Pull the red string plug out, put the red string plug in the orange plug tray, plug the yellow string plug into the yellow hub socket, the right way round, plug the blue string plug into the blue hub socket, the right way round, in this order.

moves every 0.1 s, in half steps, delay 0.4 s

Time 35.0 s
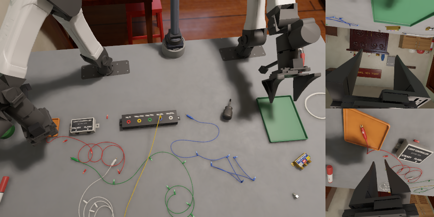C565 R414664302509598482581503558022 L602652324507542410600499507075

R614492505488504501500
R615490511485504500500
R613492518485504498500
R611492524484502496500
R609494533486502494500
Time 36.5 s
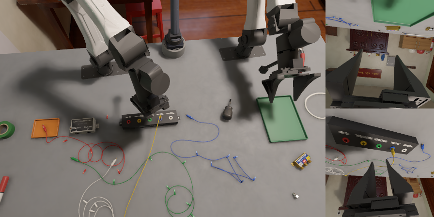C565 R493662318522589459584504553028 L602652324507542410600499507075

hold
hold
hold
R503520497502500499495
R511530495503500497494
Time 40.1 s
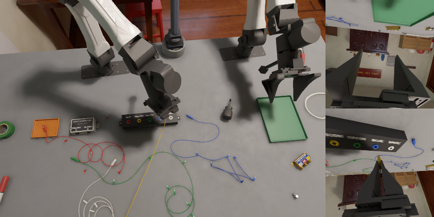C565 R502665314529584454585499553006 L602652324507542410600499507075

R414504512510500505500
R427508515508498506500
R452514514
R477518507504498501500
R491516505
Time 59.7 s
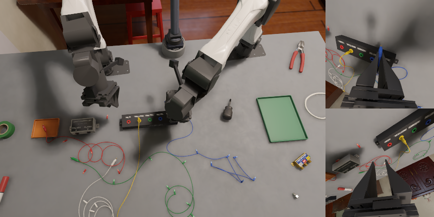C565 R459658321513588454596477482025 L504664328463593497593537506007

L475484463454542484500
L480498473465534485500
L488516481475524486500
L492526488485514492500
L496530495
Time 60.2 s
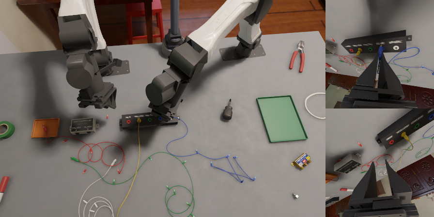C565 R459659321513588454595477481025 L500662321469591473589517458007

L500528500
hold
hold
L506520492499496496500
L510528485497490497500
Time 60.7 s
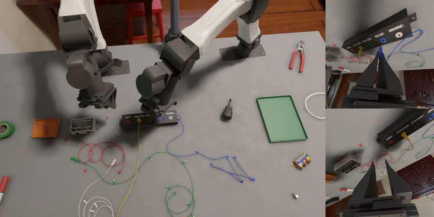C565 R459659321512588454595477481025 L498664318470588464583505444007

L507532490
L507532494499494496500
L502528499499498496500
L498524501
L501522502501500496500
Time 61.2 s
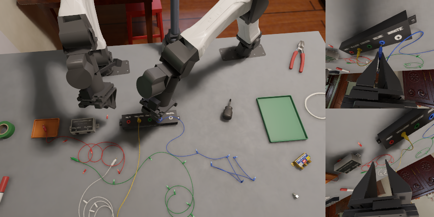C565 R459659321512588454595477481025 L499666317471588462585504447007

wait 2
L522528504505498488500
L541544513510498478500
L543576535519502474500
L545608554529508471500
L536620552533514476500
L525628551535522484500
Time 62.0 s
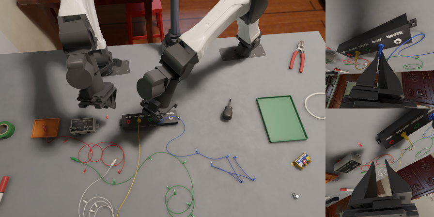C565 R459659321513588454595477481025 L499668316472588461585503447007

L520632555535532486500
L525632557535538484500
L533632557534542480500
L539630557535540477500
L548634559536538473500
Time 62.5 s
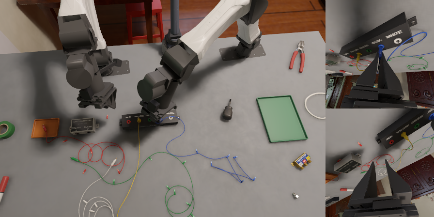C565 R459659321513588454595477481025 L498669317467588466577505437007

L553636560535530471500
L557630563534514467500
L565628567531498462500
L576632568532486458500
L581632572535480455500
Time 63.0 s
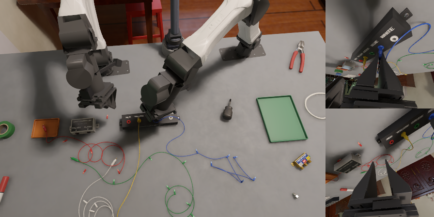C565 R459659321513588454595477481025 L498669318459588477556505417006

L584634574537484454500
L584632574537490456500
hold
hold
L570616563535498461500
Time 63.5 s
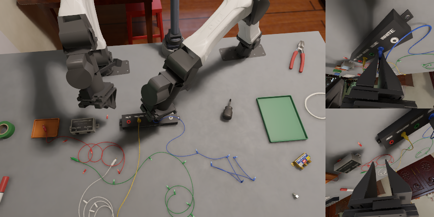C565 R459659321513588454595477481025 L498670318461588473562504422006

L556596549529498469500
L535566536519498480500
L516534520511498488500
L509514508507498494500
L502502501503496497516
L499500504502498499500
L502500501
hold
L500498506
L505482509
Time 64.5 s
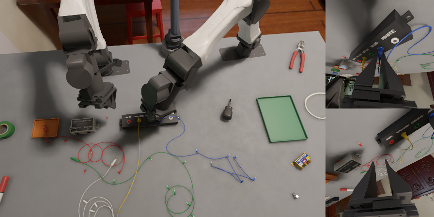C565 R459659321513588454595477481025 L498669317460587472563504423022

L511460509500498500500
L515434510
L520410505495496505504
L521394507491492507500
L526390511491490507508
L527392521493486506500
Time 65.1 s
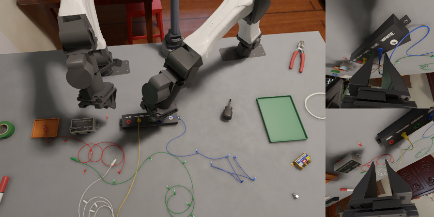C565 R459659321513588454595477481025 L501666319462589474564505423022

L525400530495486505503
L524418526495486504500
L517438522495490504500
L510458514
hold
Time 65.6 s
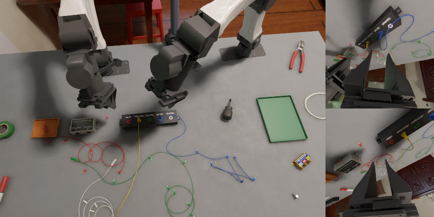C565 R459659321513588454595477481025 L506645323461587469569505428037

hold
hold
hold
hold
hold
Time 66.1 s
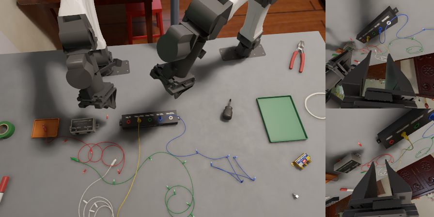C565 R459659321513588454595477481025 L508640326462586467571505430037

hold
hold
hold
hold
hold
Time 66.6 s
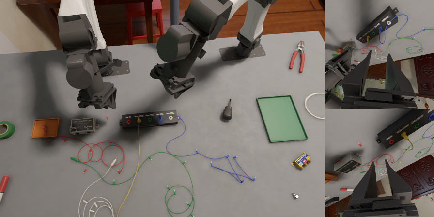C565 R459659321513588454595477481025 L508640326462586467571505430037

hold
hold
hold
hold
hold
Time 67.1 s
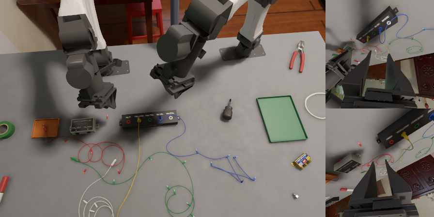C565 R459659321513588454595477481025 L508640326462586467571505430037

done
